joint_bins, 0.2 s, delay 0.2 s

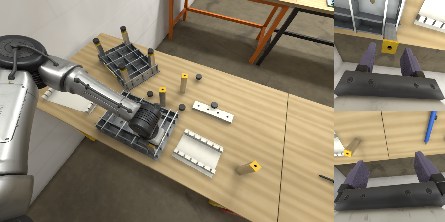R joints -33 127 15 102 119 -63 20, 480 -450 310, 0 0 -100, 0 -100 0, 94. L joints 97 41 -116 132 79 -71 89, 363 151 170, 0 0 -100, -5 -100 0, 52. Torso joints 376. Base. Head 23 60. Camera 221 26 709, 46 19 -87, 39 -92 0

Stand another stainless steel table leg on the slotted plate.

128 128 128 128 128 128 128 255 128 128 128 128 128 128 128 140 128 128 128 128 128 128
